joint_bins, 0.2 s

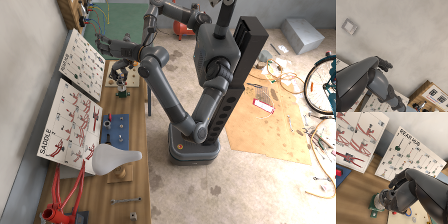R joints 97 46 -99 112 57 -70 110, 583 3 945, -1 6 -100, 98 -20 -2, 34, tips 17 21 123, 26 72 125, 6 71 124, -15 71 121. L joints 32 58 15 115 -105 57 -96, 548 169 1321, 39 -91 -16, -92 -38 -9, 96, tips 17 13 122, 29 -106 123, 6 -107 125, -18 -107 121. Torso joints 618. Base. Camera 404 876 1754, -9 -60 -79, -100 6 7

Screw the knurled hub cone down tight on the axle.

125 136 128 132 124 146 102 88 128 129 129 128 128 128 128 128 128 128 128 128 128 128 128 128 128 128 129 255 128 128 128 128 128 128 128 128 128 128 128 128 128 128 128 128
